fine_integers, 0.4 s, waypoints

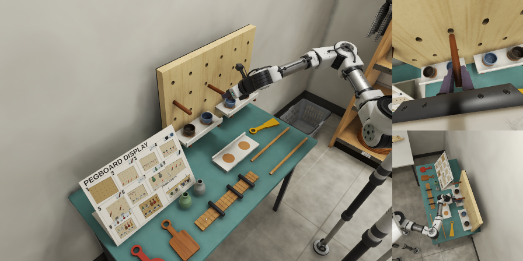R 839 -60 1043, 68 -21 -71, -29 -96 0, 17. Base. Camera 481 894 1801, 34 -63 -70, -88 -48 1
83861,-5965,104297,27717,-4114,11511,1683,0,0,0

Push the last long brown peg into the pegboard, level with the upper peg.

84860,-6225,104393,27786,-4100,11498,0,11,8,0
